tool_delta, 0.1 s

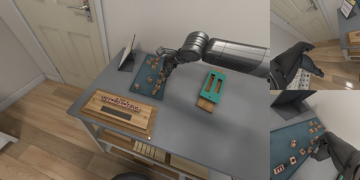R 177 352 435, 0 100 0, -6 0 100, 17, tips 15 25 124, 15 69 126, 7 44 74, -10 40 66, -21 39 60. L -381 129 114, 0 100 0, 20 0 -98, 96, tips 15 12 123, 21 -106 124, 4 -106 125, -13 -107 122, -28 -104 102. Base. Head -12 35. Camera 405, 4 75 66, 100 -5 0

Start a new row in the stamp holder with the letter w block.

R501500505500500500499t500500500i499500500m500500500r500500500l500500500 L500500500 B500500500 E501499
